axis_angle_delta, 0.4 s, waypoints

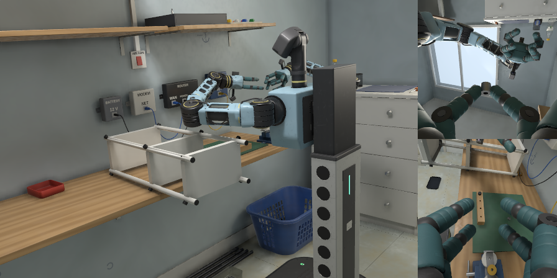R 403 -280 1115, 16 89 -43, 98 -9 18, 29, tips 18 -22 131, 19 23 131, -19 22 131, -19 -23 131. L 371 -106 1151, -34 -93 -15, 94 -34 1, 112, tips 19 92 115, 19 -92 115, -19 -14 131, -19 10 131. Base. Camera -834 1401 1346, 70 -68 -23, -71 -70 -8

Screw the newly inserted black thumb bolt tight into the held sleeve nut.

right position: 0.0 0.0 0.0; gripper: 2.9; thumb: 0.0 -0.1 0.0; index: 0.0 0.0 0.0; middle: 0.0 0.0 0.0; ring: 0.0 0.0 0.0
left position: 0.4 0.5 0.8; rotation: -0.98 -0.06 0.20 3.7; index: 0.0 0.0 0.0; middle: 0.0 1.1 -0.5; ring: 0.0 -1.3 -0.6
base: 0.0 0.0 0.0
